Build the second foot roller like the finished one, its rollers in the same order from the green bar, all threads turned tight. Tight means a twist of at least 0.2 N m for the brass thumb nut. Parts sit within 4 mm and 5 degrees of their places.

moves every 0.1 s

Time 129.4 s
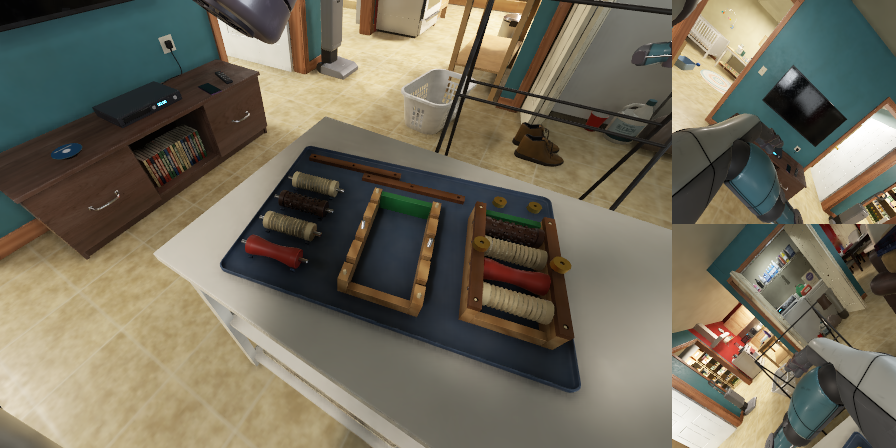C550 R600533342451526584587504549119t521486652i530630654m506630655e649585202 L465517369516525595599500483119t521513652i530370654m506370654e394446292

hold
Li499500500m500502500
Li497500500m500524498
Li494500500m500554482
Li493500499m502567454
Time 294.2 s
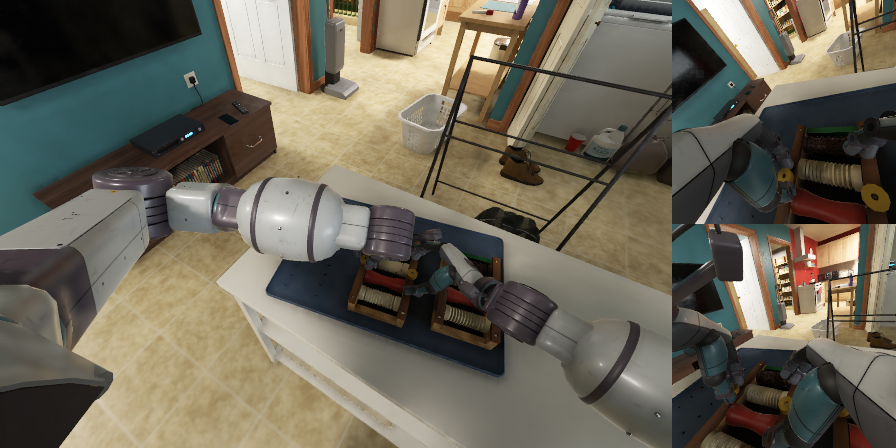C550 R546656342437574523526492596081t524508654i533610655m510610654e647597217 L517656352500600495527495404016t522461653i534424654m509424654e411594340

L499500500500537500500t503469488i497514495m499514493e465475499
L499500499500551499500t503468487i498515494m499514493
L498500500499557499500t503468487i497517494m499516493e449463493
L498500500499557499500
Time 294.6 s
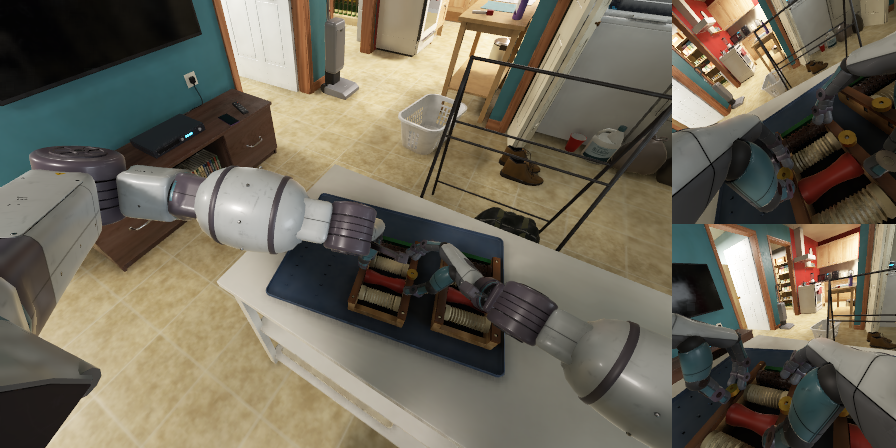C550 R547656342437574523526492596081t524508654i533610655m510610654e647597218 L517657352495600496457494410013t523458652i534424654m508425653e396582339

L499499501499553499500t502470488m499515494e465465494
L499499501499549499500t502472489i497516494m500514494
L499499502498543499500t502474490i498515495m500513495
L499500502498539499500t501476491i498514495m500512495e495473505
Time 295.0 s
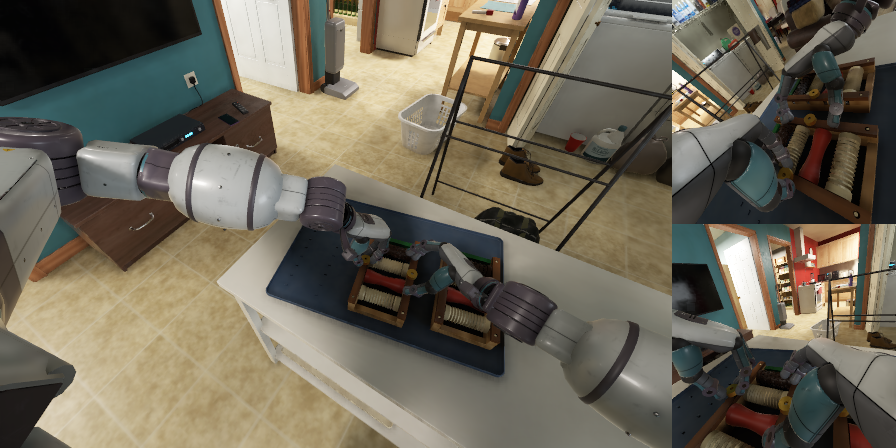C550 R546657342437574523526492596082t524508654i533610655m510610654e647598218 L516657352493600498410493456013t523458652i534424654m509425654e386570338

L500500501498536499500t501477492i498513496m499511496
L500499501499533499500t501479492
L500499501499531500500t501480493i497512496m500510496e512475512
L500500501499530500500t500481493i497511496
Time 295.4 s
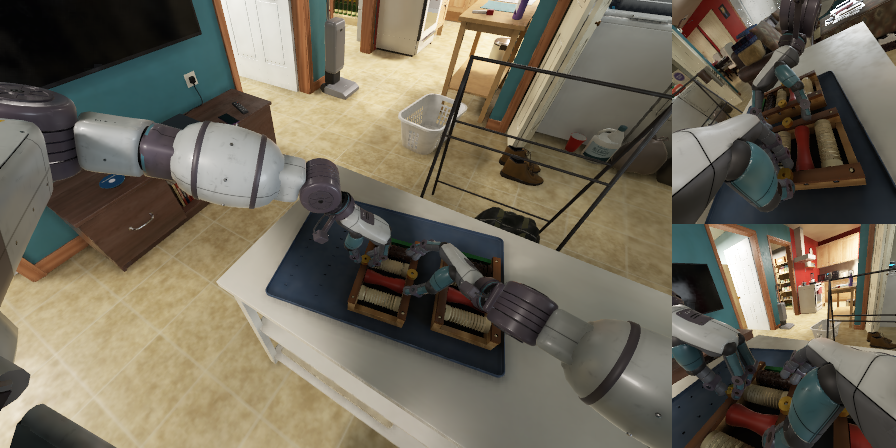C550 R546656341437574523526492596081t524508654i533610655m510610654e647597217 L516656352494600501400494502013t522458652i534424654m508425654e388560342

L500500502499531501500t500482494m500509496
L500500502499533501500e519496509
L500500502499535501500t500481493i498512496
L500500502499539501500t500480493m500510496e525507510
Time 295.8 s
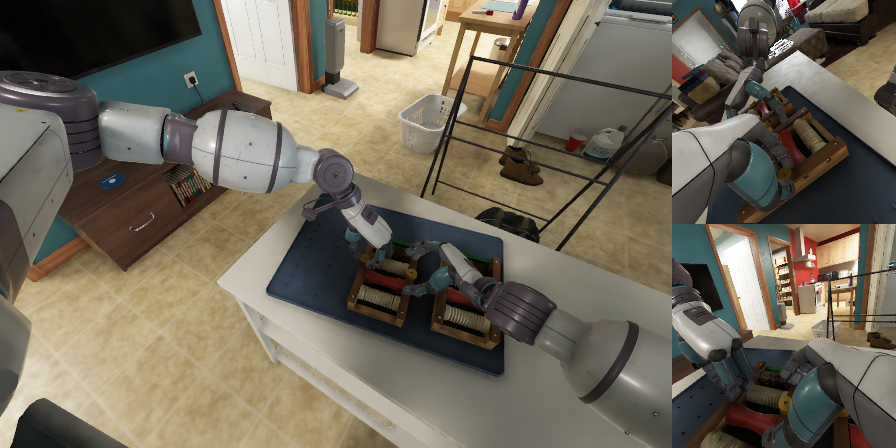C550 R546657342437574523526492596082t524508654i533610655m510610654e647598218 L516657353495600504413494548013t522458652i534424654m508425654e395558346

L500501501499543501500
L500500501499550501500t501479493i498513496m500511495e541508515
L501500501499556502500
L502500501499559502500e557501516
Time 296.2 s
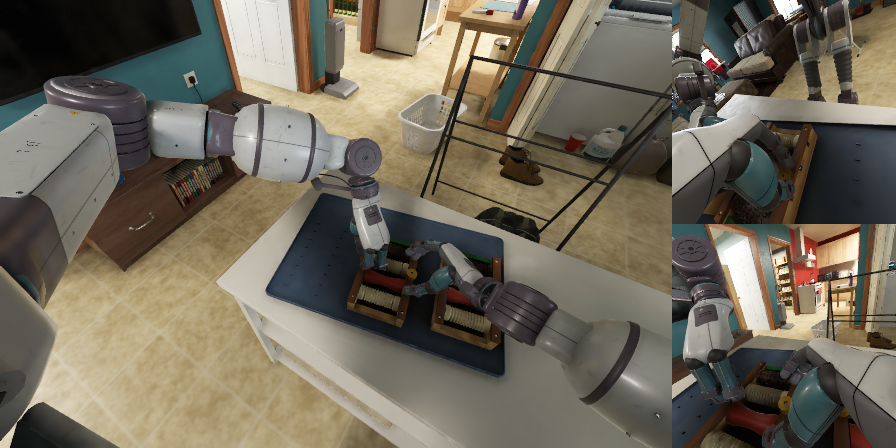C550 R546656341437574523526492596081t524508654i533610655m510610654e647598217 L516656353498600505468495595013t522458652i534425654m508425654e410561350

L502500501500560502500
L502500501500560502500e555493512
L502501500501560502500
L502501500501560502500t501480493i498511496m500509496e545488507
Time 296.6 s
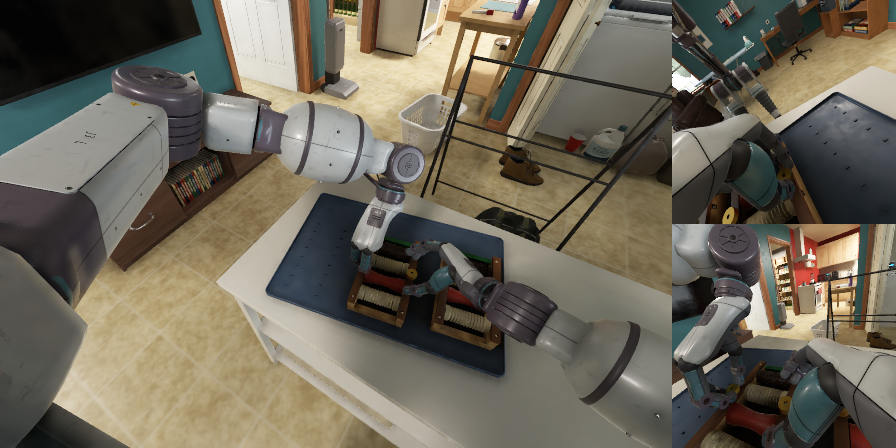C550 R546656341437574523526492596081t525508654i533610655m510610654e647598217 L517656353503600504551495586013t522459653i534425654m508425654e431560355

L501500499501559502500
L501500499501551502500e528486503
L500501499501540501500
L500500499501525501500
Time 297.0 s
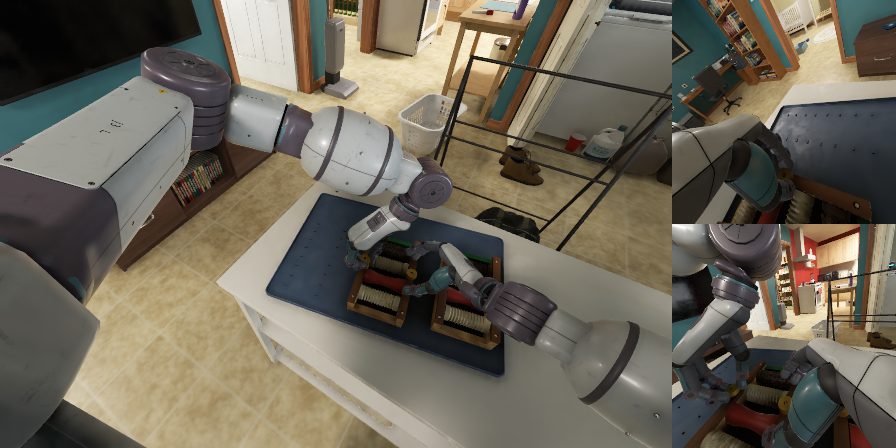C550 R546656342437574523526492596082t525508654i533610655m510610654e647598217 L517656353504600501593496536013t522459653i534425654m508426654e442555356

hold
hold
L500500500500499500500t500482494i498509497m500508497
L500500500500498500500t500493498i499504499m500503499
